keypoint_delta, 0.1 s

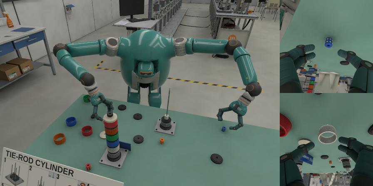R -190 693 830, 37 90 -21, 50 -1 87, 60, tips 0 -39 137, 12 38 139, -12 38 138. L 481 701 774, -47 86 -18, 49 9 -87, 55, tips 0 37 134, 12 -36 135, -12 -35 135. Base. Camera 746, 0 54 84, 100 -1 0

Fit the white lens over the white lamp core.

R503520503498500496502500504t500500500i500500500m500501500 L500500500t500501499i500501500m500501500
